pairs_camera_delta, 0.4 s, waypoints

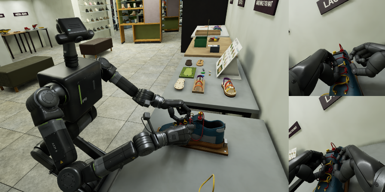R 183 134 755, 53 -9 85, 83 -16 -53, 5, tips 18 33 106, 18 62 108, 6 44 74, -10 40 66, -21 39 60. L 194 114 796, 56 83 -1, -79 53 30, 0, tips 18 -38 106, 19 -52 108, 7 -45 63, -10 -42 56, -22 -42 51. Base. Camera 607, -6 -88 -47

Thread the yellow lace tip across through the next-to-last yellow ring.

R: position x=+3 y=-6 z=+10 grip=+1 thumb thumb_x=+0 thumb_y=+0 thumb_z=+0 index index_x=+0 index_y=+1 index_z=+0 middle middle_x=+0 middle_y=+0 middle_z=+0 ring ring_x=+0 ring_y=+0 ring_z=+0 little little_x=+0 little_y=+0 little_z=+0 | L: position x=+1 y=+6 z=-13 rotation rx=+4.1 ry=+7.4 rz=+2.4 thumb thumb_x=+1 thumb_y=-5 thumb_z=-3 index index_x=+1 index_y=+6 index_z=-3 middle middle_x=+0 middle_y=+0 middle_z=+0 ring ring_x=+0 ring_y=+0 ring_z=+0 little little_x=+0 little_y=+0 little_z=+0 | base forward=+0 left=+0 turn_left=+0.0
